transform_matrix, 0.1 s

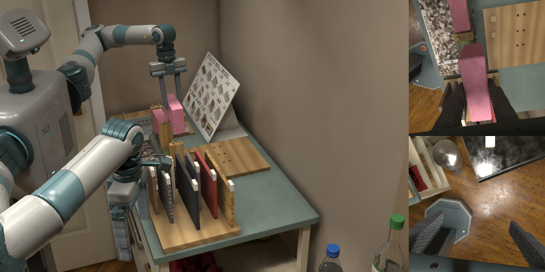R 438 -282 380, 0 0 -100, 0 -100 0, 128. L 328 497 315, 11 -17 -98, 87 49 1, 41. Base. Camera 785 -1100 1146, -18 84 -51, 98 19 -4
right matrix: 1.000 0.000 -0.002 0.438 0.000 -1.000 0.000 -0.282 -0.002 0.000 -1.000 0.380; gripper: 0.128
left matrix: -0.480 0.870 0.112 0.328 0.853 0.493 -0.170 0.497 -0.203 0.014 -0.979 0.315; gripper: 0.041
base: 0.000 0.000 0.000

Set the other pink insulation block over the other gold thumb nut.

right matrix: 1.000 -0.001 -0.002 0.439 -0.001 -1.000 0.000 -0.282 -0.002 0.000 -1.000 0.380
left matrix: -0.480 0.871 0.103 0.311 0.852 0.491 -0.179 0.490 -0.207 0.002 -0.978 0.299; gripper: 0.035
